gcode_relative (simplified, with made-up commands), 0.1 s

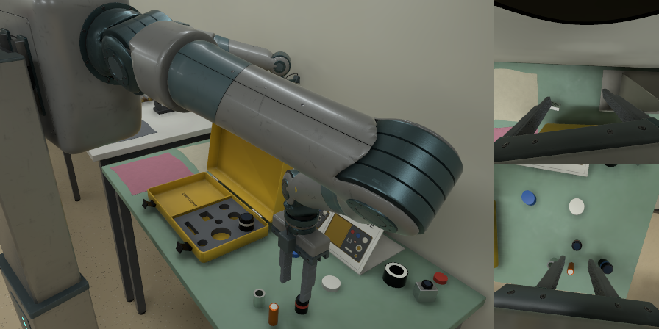R 270 -431 98, 0 0 -100, -18 -98 0, 57. L 722 28 176, 0 0 -100, 0 -100 0, 128. Base. Camera -258 -808 743, 62 63 -47, 71 -70 1

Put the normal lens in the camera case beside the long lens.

T1 G91 G1 X-7.7 Y-17.8 Z-1.3
